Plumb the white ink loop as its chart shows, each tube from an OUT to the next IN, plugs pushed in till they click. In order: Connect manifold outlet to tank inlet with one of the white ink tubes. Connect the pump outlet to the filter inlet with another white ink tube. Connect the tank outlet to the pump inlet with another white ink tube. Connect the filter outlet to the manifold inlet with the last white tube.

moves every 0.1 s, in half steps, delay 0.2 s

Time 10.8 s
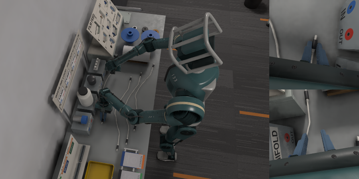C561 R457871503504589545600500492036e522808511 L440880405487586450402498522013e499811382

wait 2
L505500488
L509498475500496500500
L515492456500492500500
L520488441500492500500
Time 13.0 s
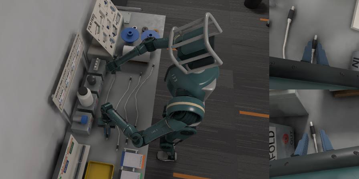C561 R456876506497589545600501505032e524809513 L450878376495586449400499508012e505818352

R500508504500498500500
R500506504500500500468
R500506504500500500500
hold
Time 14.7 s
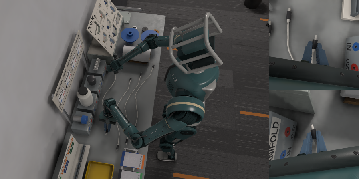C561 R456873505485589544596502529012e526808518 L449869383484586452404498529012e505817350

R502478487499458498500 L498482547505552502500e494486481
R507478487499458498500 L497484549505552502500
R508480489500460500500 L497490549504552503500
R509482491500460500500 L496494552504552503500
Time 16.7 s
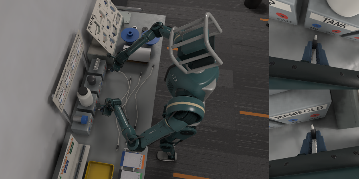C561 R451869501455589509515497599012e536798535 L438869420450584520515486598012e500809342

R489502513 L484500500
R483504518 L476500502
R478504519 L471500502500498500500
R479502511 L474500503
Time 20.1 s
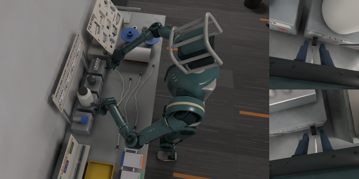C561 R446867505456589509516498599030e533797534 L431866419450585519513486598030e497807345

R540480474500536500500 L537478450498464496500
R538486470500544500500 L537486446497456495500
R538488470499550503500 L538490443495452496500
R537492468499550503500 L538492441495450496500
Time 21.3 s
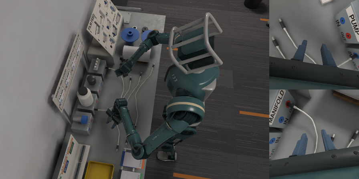C561 R471859487481589541590499543038e529806524 L456858386465589471426493567038e506810333

R544506467500550500500e487510471 L540506444495452496500
R541514475501548502500e485500481 L537514446495454496500
R535526485501544502500e488496491 L531524449497456495500
R527540499500534500500e494490501 L519540456498466496500
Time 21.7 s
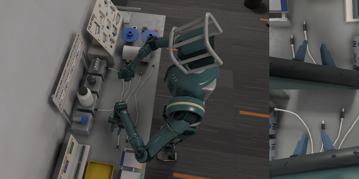C561 R481860480497589545600500508035e527810516 L465859373481589459407497537035e510812329

R518548513500522500500e499488510 L509548461498478496500
R510542519498510501500e502494512 L502542474
R503530514 L500530484
R500514509 L500516491
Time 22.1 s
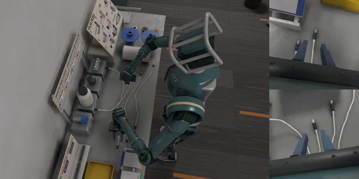C561 R486868480506589546599500485035e525809516 L468868364494589455401500515035e515814327

hold
R500500500500500500500
hold
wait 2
R501514506500496500497 L497512495500498500497
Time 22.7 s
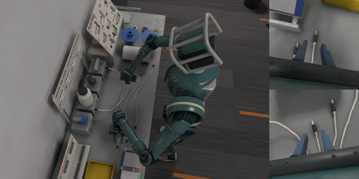C561 R486871482506589545599500485035e526809517 L468871363493589455401500515035e516815326

R504528512500492500505 L493526488500498500495
R505538518500490500500 L494536481500498500500
R503538519500488500500 L496538480
R503528514 L498530483500498500500
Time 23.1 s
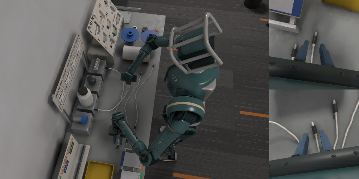C561 R487875484505589545599500489030e527809518 L467874361494589455401500514030e516815326

R500516509 L497518490
R500508504 L498506496
hold
R500500500500500500470 L500500500500500500470
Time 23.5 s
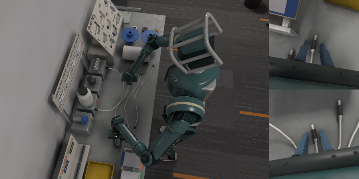C561 R487880486503589545600500493030e529810519 L467880358494589455401500513030e517816326

L500500500
hold
hold
hold
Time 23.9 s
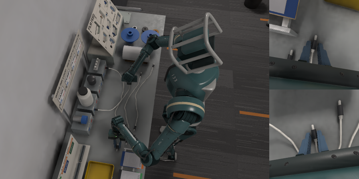C561 R487880486503589545600500493014e529811519 L467880358494589455401500513014e517816326

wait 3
R500492496 L500492504
R500482491500498500500 L501482511500502500500
R496470484500490500500 L499468519501512502500
R490460478498480501500 L495458525501522502500
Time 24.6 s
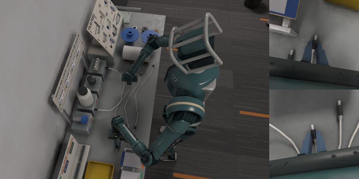C561 R487880486503589545600500493012e529810519 L467879358494589455401500513012e517816326

R484458475496468502500 L490458533500534500500
R478460476497458504500 L486462537502544499500
R468466474497454504500 L479466541502550499500
R462470475497452504500 L474472544502550499500
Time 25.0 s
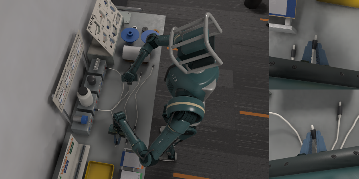C561 R485872482496590544600501507012e527808519 L466871364487589457404499528012e515814325

R455478476497452504500 L469478548503550501500
R450482479496452505500 L466484550503550501500
R450488479495452503500 L462488548503550501500
R448492480496452502500 L459492547503552501500
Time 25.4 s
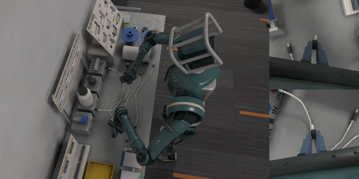C561 R477865476478590538591504541012e524803521 L461865373472589465421499561012e512811325

R446496484497454504500 L459496547504552500500
R447500486496452505500 L459498547504550500500
R448504487496452505500 L459502545503550501500
R448508487496452505500 L455506543503552501500
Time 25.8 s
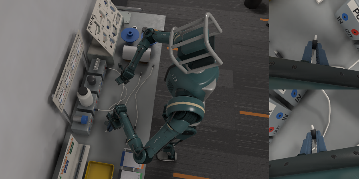C561 R466863472465590526571507570012e521798522 L452862383460590480450497586012e508808327

R449510489497452504500 L455510538502552499500
R451514493497454504500 L455514534503550501500
R453516493497458504500 L454516529503544501500
R458516498496464502500 L458518523502538499500
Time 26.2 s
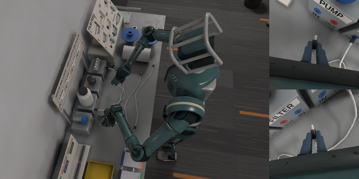C561 R455865470456589509541511590012e521796523 L443863392456590497486497599012e504805329

R470514498496476502500 L467514515502526499500
R479510500498488501500 L480510509503512501500
L490504503501504502500
hold
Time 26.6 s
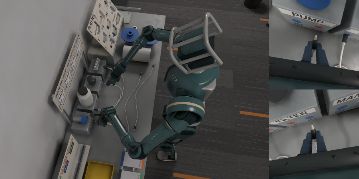C561 R446868469453588496517514598012e520794523 L434867398456589510513496599012e501804331

L500500500
hold
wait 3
R494504501 L494504501
R488506499 L488506502
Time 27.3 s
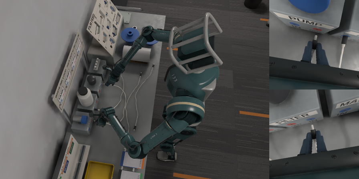C561 R445869469453588495515514598012e519794522 L433867398456589511515495599012e501804332

R484506500 L482506505500498500500
R480504502 L481504503
R480502502 L480502502
R483500502501502502500 L483500502
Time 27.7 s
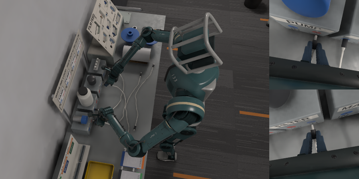C561 R442870469453588495515514598012e519795521 L430868399456589511514495599012e500804334

R486500503 L486500503
R484500504 L485500501
R481500503 L481500503
R481500503 L480500502
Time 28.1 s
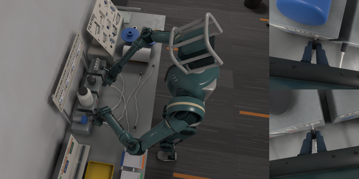C561 R439870469453588495516513598012e517795519 L427869399456589510514495599012e499804336

R480500504 L479500502
R478500505 L479498502
L483498502
hold
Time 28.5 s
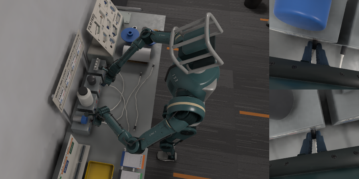C561 R438870469454589495516513598012e516795517 L425869399457590510514495599012e498804338

hold
R495498503e499492503 L494498501
R503498501 L502498499
R504498500 L504498500
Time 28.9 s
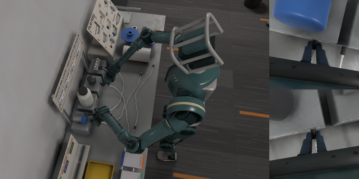C561 R438870469454589495516513598012e516795517 L425869399457590510514495599012e498804339

hold
hold
R503498501500500500518 L503496501500500500518
hold
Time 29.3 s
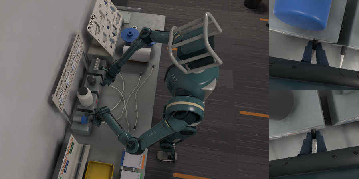C561 R438870469453588495516513598012e516794518 L425869399456589511514495599012e498804337

hold
L501500497
R503500501 L501500497
R509492500 L508492498
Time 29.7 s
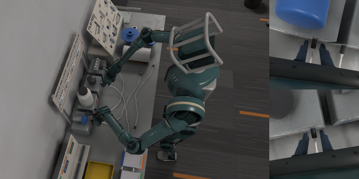C561 R438870470453588495516514598030e516794518 L426868399456589511514495599030e498804337

R516482500 L517482498500498500500
R529470503500506500500 L527472492500494500500
R541466505502514499504 L539466488499486498504
R551470511504528498500 L546470484499474498500
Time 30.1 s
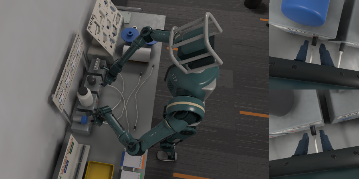C561 R441867470453588496516513598030e517793520 L428866399455589510513495599030e499803335

R559480516504540498500 L551478481498462501500
R564488518504548498500 L555486479498454501500
R566492517505550497500 L557490478497452499500
R566492517505550497500 L557492478497450499500
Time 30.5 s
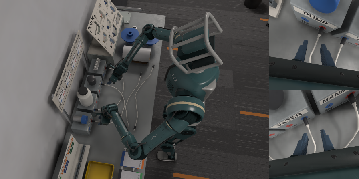C561 R452862472454588508538511592034e520792525 L439860395455589500491496600034e502803330

R568494516505552497500 L557492478497450499500
R568496516505552497500 L559494479497450499500
R568496516504552495504 L560494481497450499504
R569496515504552495500e503516494 L559494479497450499500
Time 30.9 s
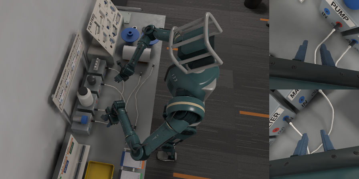C561 R467860476462589527570508571034e523795525 L451858390459590483456497590034e504806330

R571498514505552497500e503516494 L559496479497452499500
R571500514505552497497 L560498481497452499497
R569500515505552497500 L562500480497450499500
R569504515505550497500e508510498 L561502478497450499500e514514504
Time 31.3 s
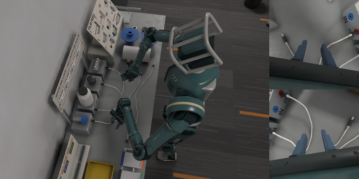C561 R482859479478588542592504540037e524799524 L464858386468590469427498568037e507811332

R569508517505550497500e499496503 L558506478497452499500e493488492
R563514520505550497500e498488508 L555516475497452499500e486476487
R558524523504546495500e500488509 L547524473497454499500e492482486
R542536527503536496500e502486512 L531538469497466499500e498484483
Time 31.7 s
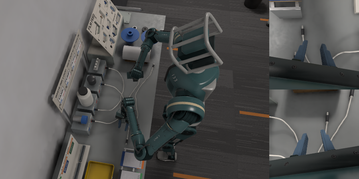C561 R496860483497587549600502504035e525801524 L477859381482589459407499537035e509813332

R528546530502524499500e507492512 L515548469499478498500e497482481
R514542526502512499500 L505544475500488500500e494482485
R508532519 L500532484e497490490
R503516510 L498516492
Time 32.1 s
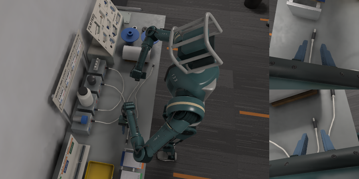C561 R505868489510586551598500480035e526799527 L482867375493589455401500516035e508809328

hold
hold
hold
R502510508500498500497 L501512493500502500497
R505524518500498500495 L500526484500504500495
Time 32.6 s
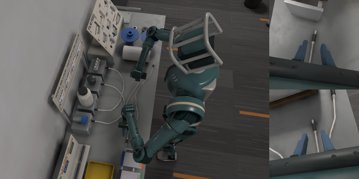C561 R505871490511586551598500480035e528800527 L482870374493589455401500515035e508808327

R507534526500498500500 L499538478
R507536526500496500500 L497540477500504500500
R503530519 L498530483
R501518511 L498516492
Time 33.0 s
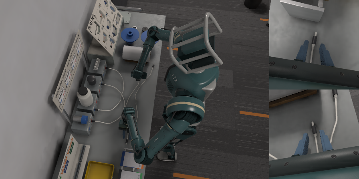C561 R506876494510586551598500481030e529801529 L482875371492589455401500516030e509808326

L498508496
hold
hold
R500502500500500500470 L500500500500500500470
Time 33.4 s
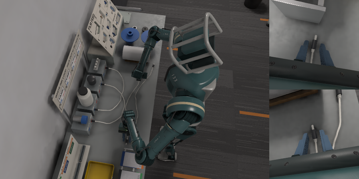C561 R506880496509586551598500482030e531801529 L482880368492589455402500518030e510809325

hold
hold
hold
hold
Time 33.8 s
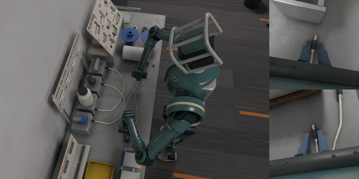C561 R506880496509586551598500482016e531801529 L481880368491589455402500518016e510809325

hold
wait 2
R500492496 L501490506
R498482488498498501500 L501480511500502500500
R487466473497490504500 L498466517500510500500
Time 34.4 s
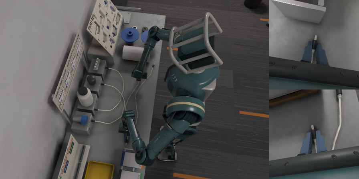C561 R506880496509585551598500482012e531801529 L482880368492589455402500518012e510809325

R478456460497478504500 L492456523499522498500
R461454444496464505500 L480454527499534498500
R449460435495456507500 L469458526502542499500
R439468429495452507500e456480465 L456466524502548499500
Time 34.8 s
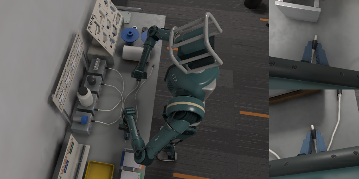C561 R504874491503586550600502490012e528800528 L481873372488589456403500526012e509807325

R433476427494450510500e457480462 L447474520499550498500
R431484426494448510500 L442480518499548498500
R431488426493448508500 L439484517502548499500
R429490427493450508500 L438490515502550499500
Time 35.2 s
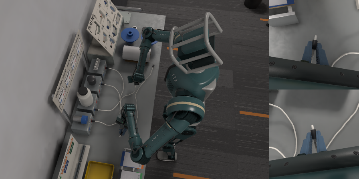C561 R492866476482588544597507525012e520796521 L472865377474589462418501557012e504802326

R429492427493450508500 L440494514500550500500
R427494428493448508500 L440496514500548500500
R425496429493448508500 L440500514502548499500
R424500432491450509500 L439504513502550499500
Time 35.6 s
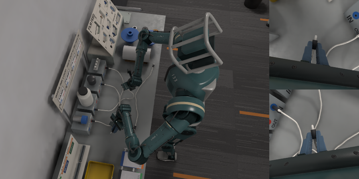C561 R477864461462588530580515558012e513793514 L459863380463589473444501583012e501797324

R424502432492450511500 L439506513502550499500
R424506434494448510500 L440510512499550498500
R424510439493450508500 L441512514500548500500
R422516449492454507500 L446518513502544499500
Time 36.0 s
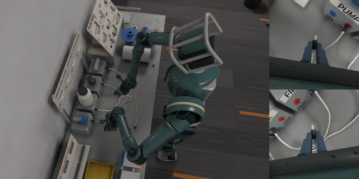C561 R460864446449586509552522583012e509791508 L446863383456589489477501597012e500793323

R426520460494462506500 L449518511502538499500
R442518477496476505500 L461514508500526500500
R462514489497488504500 L476510506500512500500
R483508498 L490504503500504500500
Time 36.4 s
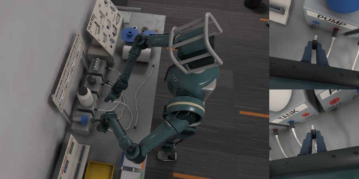C561 R444867434445583487520528594012e506790501 L434866386454589503509501600012e498791325

R496502500e498496496
Re496492497 L499500498
hold
hold
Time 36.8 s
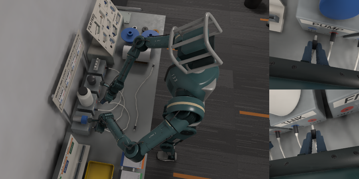C561 R439869433445582483514529595012e506790498 L431867387455589506515502599012e497791326

hold
hold
L501500502
L503500501
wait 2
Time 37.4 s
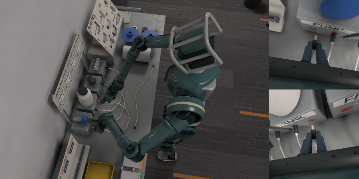C561 R439869433445582483515529595012e505790498 L431867387455589505515502599012e497791326

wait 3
R498504501 L495504496
R494508501 L490506490
R488508502 L483508489
R485506501 L478508489
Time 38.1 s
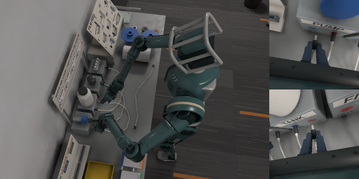C561 R439869433445582484515529595012e505790498 L431868386455589505515502599012e497791326

R483504502 L479504495
R486502503 L484500500
R488500502 L488500502
R492500502 L492500502
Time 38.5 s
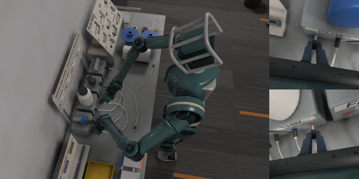C561 R436870433445582483515529595012e505790496 L427869384455589505515501599012e497792328

R494500501
hold
L496500502
hold
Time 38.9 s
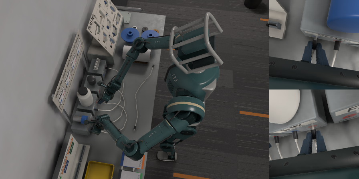C561 R434870433445582483515529595012e505790495 L425869384455589505515502599012e496792329

hold
R488500502 L489500501
R481500503 L481500503
R478500505 L478500505
R476500506 L477500503
R476500506
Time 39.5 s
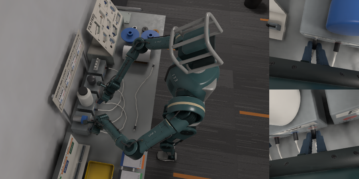C561 R433870433445582483515529595012e505790494 L424869384455589505515502599012e496792330

L483498502
R484500504
hold
R486500503 L488500502
R495500503 L496498502
